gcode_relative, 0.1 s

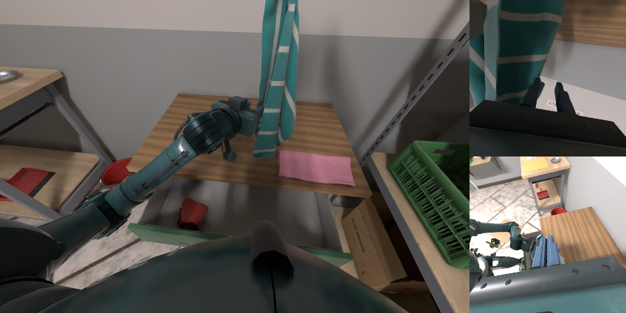R 506 -17 1294, 8 78 -62, 100 -4 7, 2. L 534 23 1030, 89 -39 -24, 40 91 0, 30. Base. Camera 108 12 1293, 67 10 -73, 15 -99 0

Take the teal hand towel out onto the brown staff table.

T1 G91 G1 X0.0 Y0.0 Z0.0 A0.0 B0.0 C0.0 S0.2
T2 G91 G1 X0.6 Y-0.6 Z-0.2
